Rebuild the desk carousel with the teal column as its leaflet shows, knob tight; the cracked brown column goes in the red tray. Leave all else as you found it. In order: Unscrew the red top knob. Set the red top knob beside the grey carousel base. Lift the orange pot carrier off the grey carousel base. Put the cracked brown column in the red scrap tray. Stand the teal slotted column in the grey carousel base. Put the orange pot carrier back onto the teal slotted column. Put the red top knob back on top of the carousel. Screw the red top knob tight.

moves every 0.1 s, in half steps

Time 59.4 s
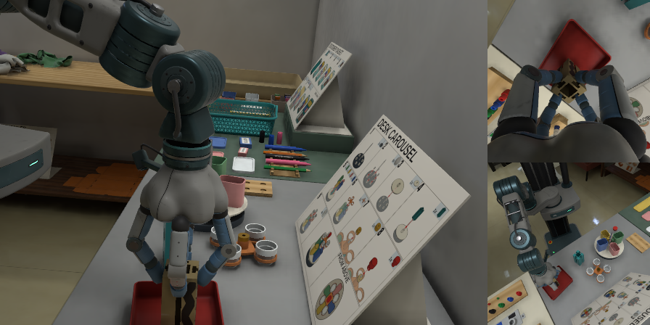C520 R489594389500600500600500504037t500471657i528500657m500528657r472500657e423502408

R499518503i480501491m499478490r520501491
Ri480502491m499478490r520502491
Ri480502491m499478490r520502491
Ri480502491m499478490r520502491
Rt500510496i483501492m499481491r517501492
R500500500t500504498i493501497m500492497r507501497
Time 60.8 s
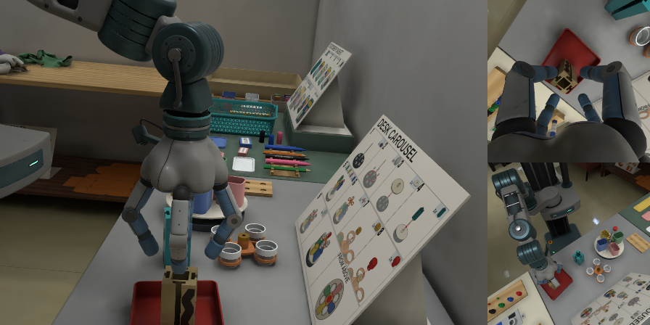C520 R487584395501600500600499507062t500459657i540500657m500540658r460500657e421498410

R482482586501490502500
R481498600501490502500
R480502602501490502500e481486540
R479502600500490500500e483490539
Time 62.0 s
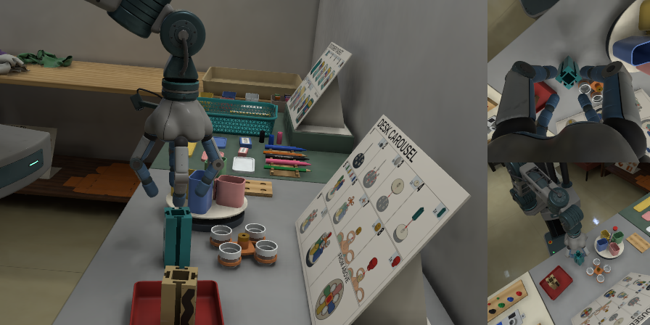C520 R479583441500600500597500523062t500459657i540500657m500541658r460500657e413490429

hold
hold
hold
hold
R502516499m500498499r501500500
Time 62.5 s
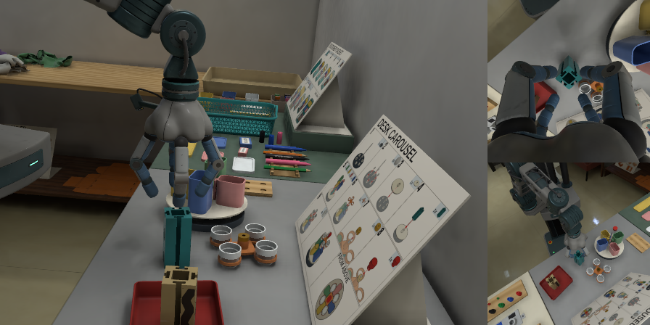C520 R479584441500600500597500523062t500459657i540500657m500540658r460500657e413490429

R504534499500498500500t500503499i495500499m500493498r505500499
R506546498500496500500t500504500i497500500m500497500r503500500
R504550499t500502500i497500500m500497500r503500500
R502542499t500501501i499500501m500501501r501500501
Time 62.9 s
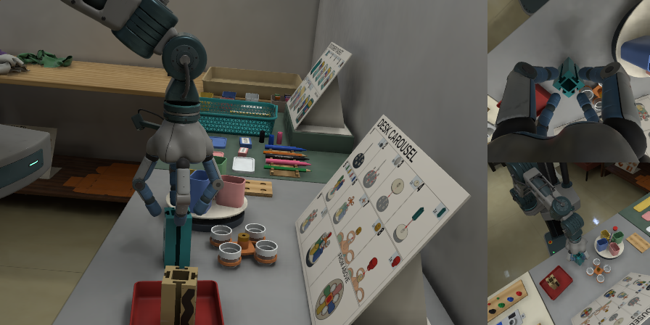C520 R480594440500600500597500524055t500462657i537500657m500536657r463500657e417493430

R500530500t500501500i497500500m500497500r503500500
R500516500t500503501i497500501m500497501r503500501
Rt500504500i496500500m500496500r504500500
R500500500t500504500i496500500m500496500r504500500
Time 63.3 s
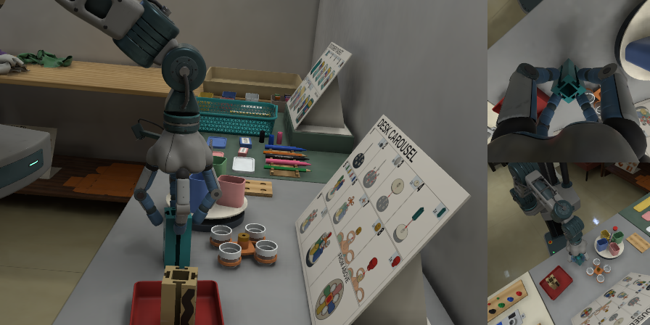C520 R480596440500600500597500524049t500466657i534500657m500533657r466500657e419494430

Rt500505500i495500500m500495500r505500500
Rt500505500i495500500r505500500
Rt500505500i495500500m500496500r505500500
Rt500501500i499500500m500499500r501500500
Rt500503499i495500498m500494498r505500498
Rt500506497i490500496m500490496r510500496
Rt500508497i487500495m500487495r513500495
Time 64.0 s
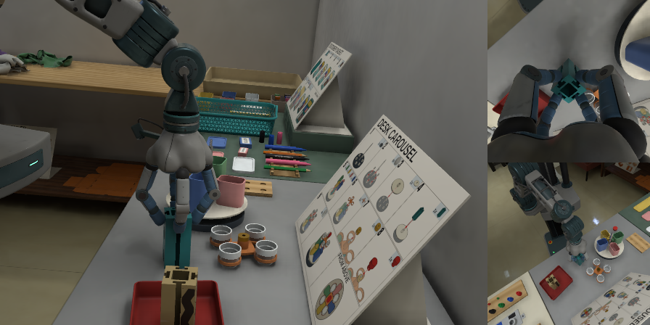C520 R480596440500600500597500524040t500470657i530500657m500529657r470500658e419494430

R500496500t500509496i485500494m500485494r515500494
R500476500t500514494i478500490m500478490r522500490e490498497
R500452504t500515494i477500489m500477489r524500489e482490498
R504428520500506500500t500514494i477500489m500476489e483482505
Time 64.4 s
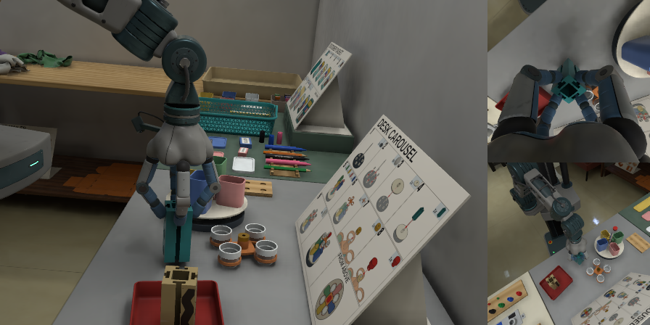C520 R480592440500600500597500524038t500472657i528500657m500528657r472500657e416493430

R506416538500510500500
R511420560501516502500r523500489
R513426572501520502500
R514430578500520500500
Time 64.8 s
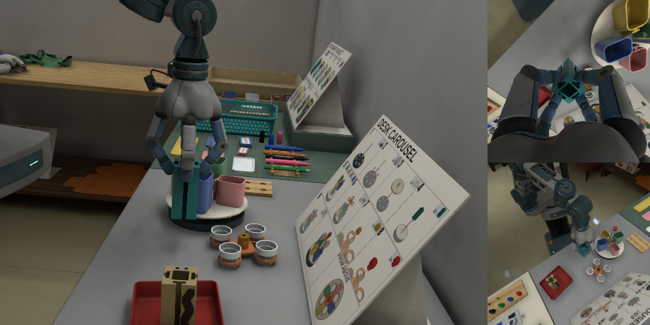C520 R481577450500600501599500515037t500472656i528500657m500528657r472500657e415489433

R514430578500520500500
R514430578500522500500
R514432578500522500500
R514432578500522500500
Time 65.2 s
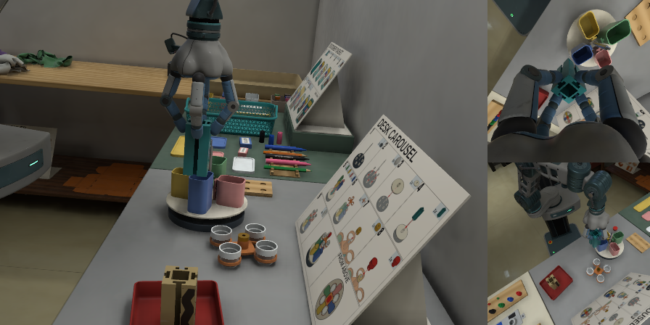C520 R485562466500600500600500500037t500472656i528500657m500528657r472500657e418487440

R512436581500520500500
R513450583501520502500
R512464581501518502500e536516548
R510480565500514500500e528516538
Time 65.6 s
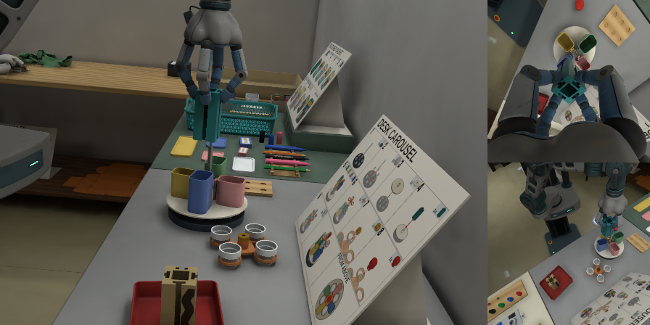C520 R488549486500600500599500483037t500472656i528500657m500528657r472500657e425488450

R506490547500510500500
R501494523
hold
hold
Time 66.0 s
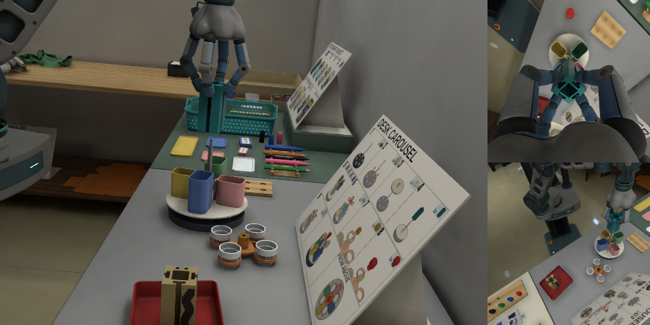C520 R489547492500600500598500478037t500472656i528500657m500528657r472500657e428489454

R499500498
hold
hold
hold
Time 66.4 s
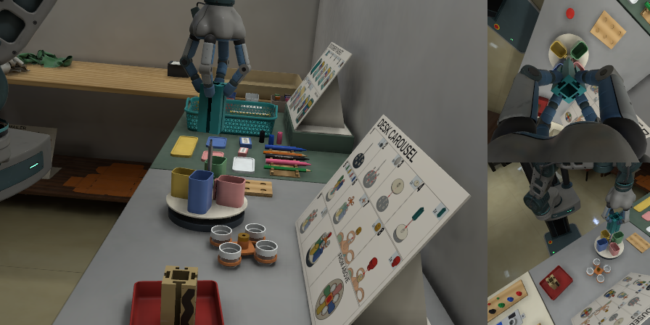C520 R489548492500600500598500479037t500472656i528500657m500528657r472500657e428489453

R500522500499500498500
R502546499499500496500
R499564498
R499570498
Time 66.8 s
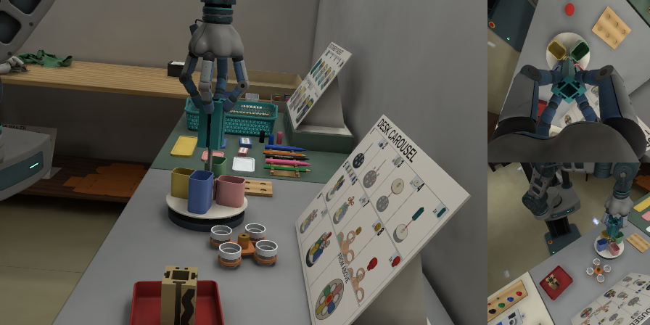C520 R489558492501600500598499479037t500472656i528500657m500528657r472500657e427490454

R500560500
R501542502
R500520500
hold
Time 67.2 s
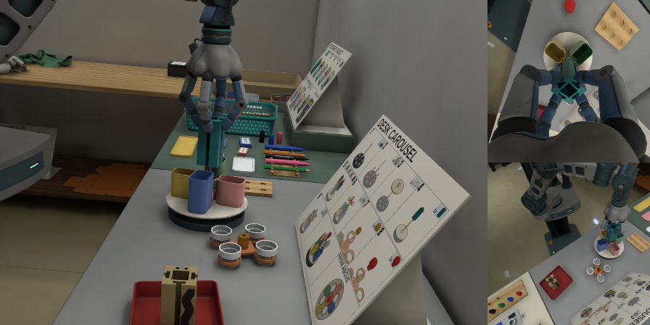C520 R489566492501600500598499478037t500472656i528500657m500528657r472500657e427492454

hold
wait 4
R500500500
R498502501
R497504499
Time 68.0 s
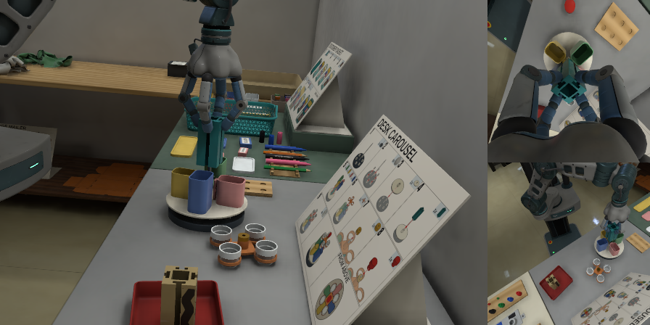C520 R489566492501600500598498479037t500472656i528500657m500528657r472500657e427492454

R499506498
R500506500
R500506500
R500504500
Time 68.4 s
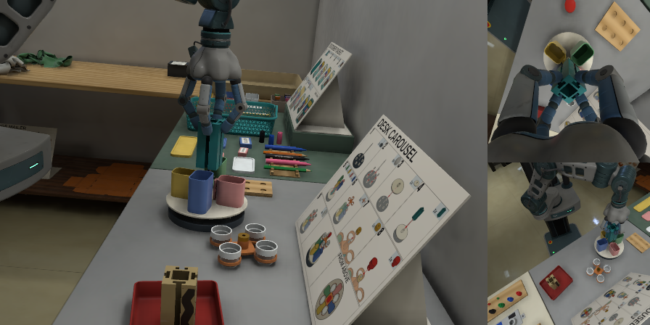C520 R489567492501600500598498479037t500472656i528500657m500528657r472500657e427492454

R500504500
Rt500513495i477501489r524501489
R500502500
R500502500
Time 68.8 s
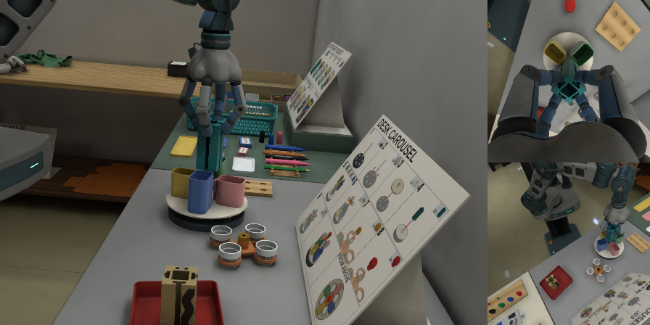C520 R489568492502600500598498479037t500472657i528500657m500528657r472500657e427492454

hold
R500502500
hold
R499504498
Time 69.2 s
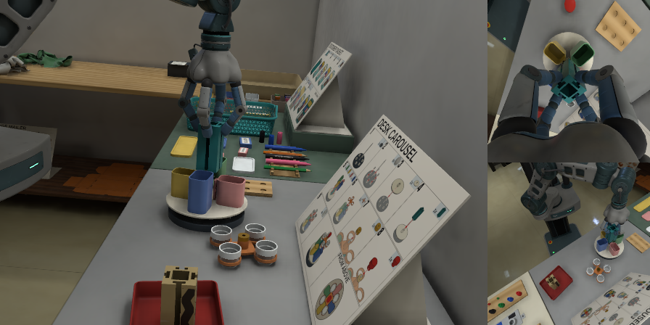C520 R489569492501600500598498479037t500472657i528500657m500528657r472500657e428492454

R499508498
R500510500
R501510502i477501489m500476488r524501488
R500510500
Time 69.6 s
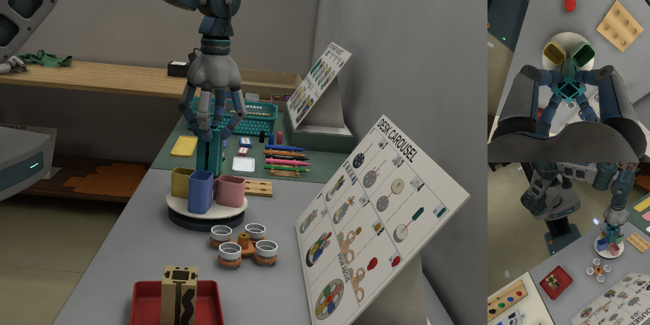C520 R489571492501600500598499479037t500472657i528500657m500528657r472500657e428493454

R499510498
R499508498
R500504500
R500502500
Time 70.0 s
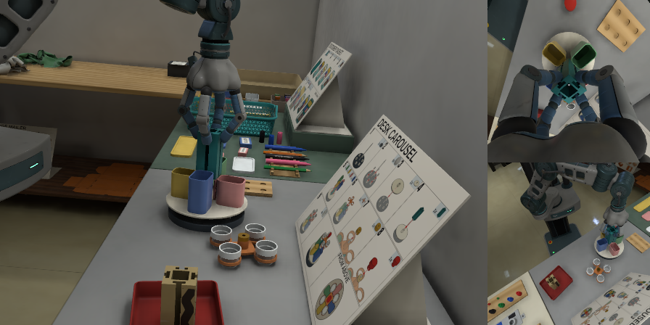C520 R489572492501600500598498479037t500472657i528500657m500528657r472500657e428493454

R500502500
R500504500
hold
R500502500
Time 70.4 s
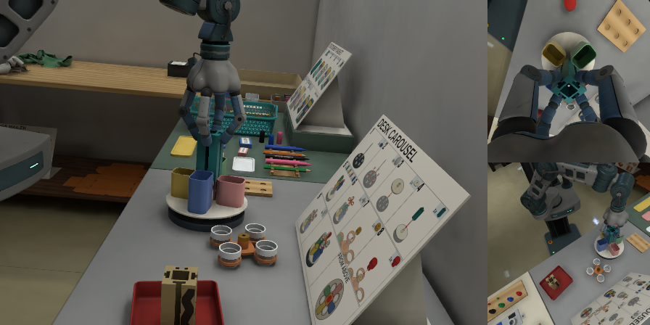C520 R489573492501600500598498479037t500472657i528500657m500528657r472500657e428493454

R500502500
R500504500
hold
R499502498
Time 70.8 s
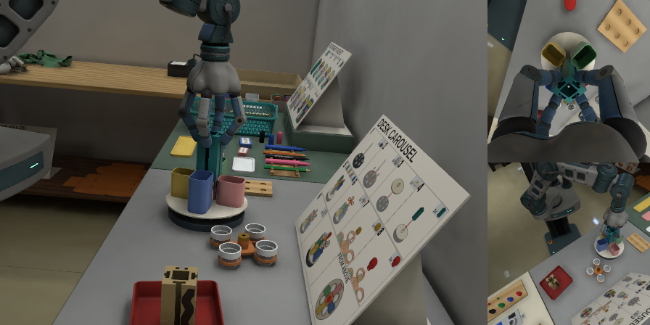C520 R489574492501600500598498479037t500472657i528500657m500528657r472500657e428493454

R499502498i477501489r524501489
R500502500i477501489r524501488
R500502500i477501489r524501488
R500502500i477501489r524501488
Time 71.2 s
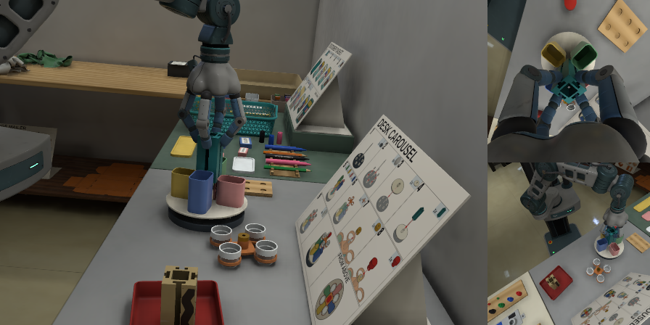C520 R489575492501600500598499479037t500472657i528500657m500528657r472500657e428493454

R498504501i477501489r524501488
R498504501i477501488r524501488
R500508500i477501488r524501488
R502510499i477501489r524501488
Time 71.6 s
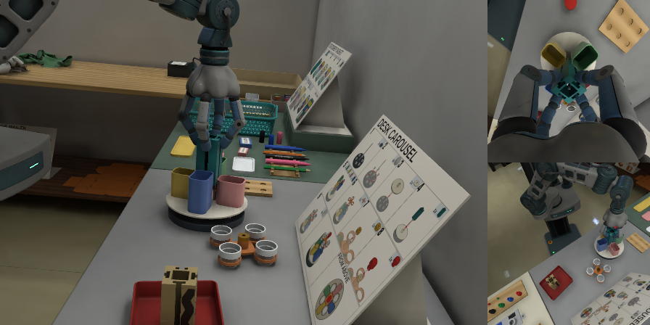C520 R489576492501600500598498479037t500472657i528500657m500528657r472500657e428494454

R500510500i477501489r524501488
R500510500i477501489r524501488
R498510501i477501489r524501488
R500512500i477501489r524501488
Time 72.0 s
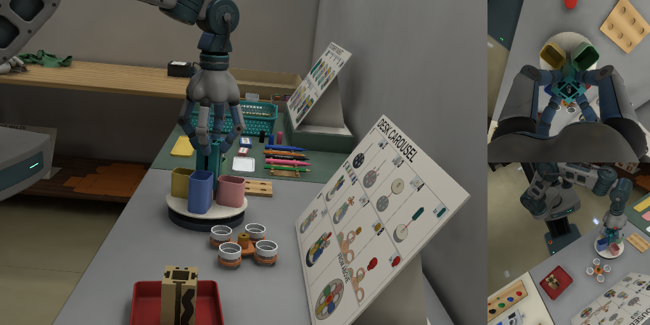C520 R489578492501600500598499479037t500472657i528500657m500528657r472500657e429494454

R500512500i477501489r524501488
R500512500i477501489r524501488
R500510500i477501489r524501488
R500510500i477501489r524501488
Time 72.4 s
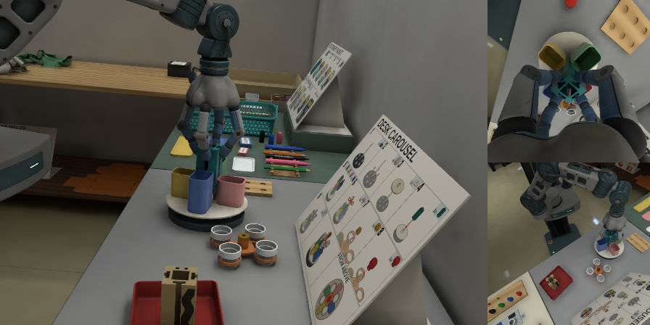C520 R489581492501600500598499479037t500472657i528500657m500528657r472500657e429495455

R500510500i477501489r524501488
R500510500i477501489r524501488
R500510500i477501489r524501488
R498510501i477501489r524501488
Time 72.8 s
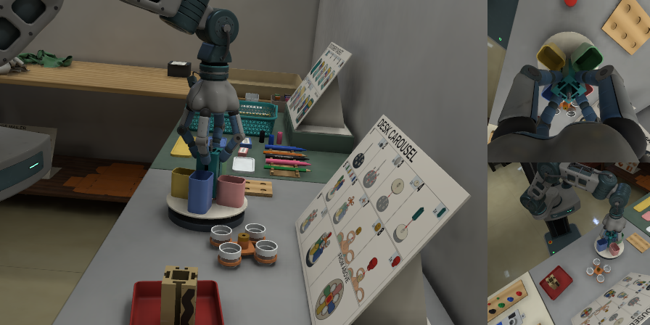C520 R489583492501600500598498479037t500472657i528500657m500528657r472500657e430496455

R498512501i477501489r524501488
R500512500i477501489r524501488
R500512500i477501489r524501488
R499510498i477501489r524501488
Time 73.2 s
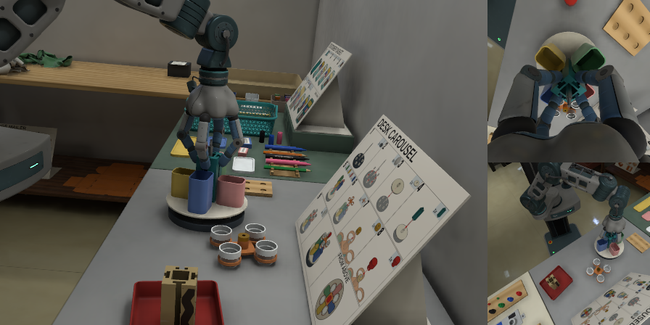C520 R489586492501600500598499479037t500472657i528500657m500528657r472500657e430496455

R499510498i477501489r524501488
R500508500i477501489r524501488
Ri477501489r524501488
R500500500i477501489r524501488
